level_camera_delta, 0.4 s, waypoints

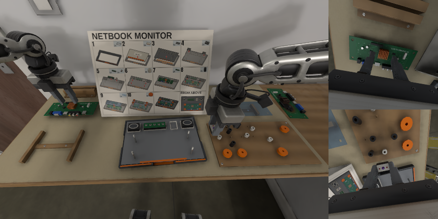R 162 348 245, 0 100 -1, 3 -1 -100, 29. L -377 349 375, 0 100 0, 100 0 3, 41. Base. Head 4 47. Camera 1255, 0 73 68, 100 0 0

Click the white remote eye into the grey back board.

R407498527501496500490 L500500500500500500500 B500500500
